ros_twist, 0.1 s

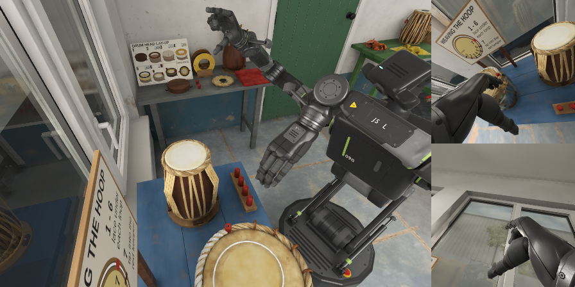R 464 -432 605, 96 29 -7, 11 -11 99, 72, tips 15 -12 123, 15 105 124, 6 44 74, -10 40 66, -21 39 60. L 500 -64 359, 0 0 -100, -100 0 0, 96, tips 15 12 123, 21 -106 124, 4 -106 125, -13 -107 122, -28 -104 102. Base. Camera 842 185 802, -39 -63 -67, -84 54 -2

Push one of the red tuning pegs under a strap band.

right_twist: {linear: {x: 0.036, y: 0.177, z: -0.123}, angular: {x: -0.46, y: -0.46, z: 0.77}}
right_gripper: {position: 0.072}
right_thumb: {thumb_x: 0.000, thumb_y: 0.000, thumb_z: 0.000}
right_index: {index_x: 0.000, index_y: 0.000, index_z: 0.000}
right_middle: {middle_x: 0.000, middle_y: 0.000, middle_z: 0.000}
right_ring: {ring_x: 0.000, ring_y: 0.000, ring_z: 0.000}
right_little: {little_x: 0.000, little_y: 0.000, little_z: 0.000}
left_twist: {linear: {x: 0.000, y: 0.000, z: 0.000}, angular: {x: 0.00, y: 0.00, z: 0.00}}
left_gripper: {position: 0.096}
left_thumb: {thumb_x: 0.000, thumb_y: 0.000, thumb_z: 0.000}
left_index: {index_x: 0.000, index_y: 0.000, index_z: 0.000}
left_middle: {middle_x: 0.000, middle_y: 0.000, middle_z: 0.000}
left_ring: {ring_x: 0.000, ring_y: 0.000, ring_z: 0.000}
left_little: {little_x: 0.000, little_y: 0.000, little_z: 0.000}
cmd_vel: {linear: {x: 0.000, y: 0.000}, angular: {z: 0.00}}
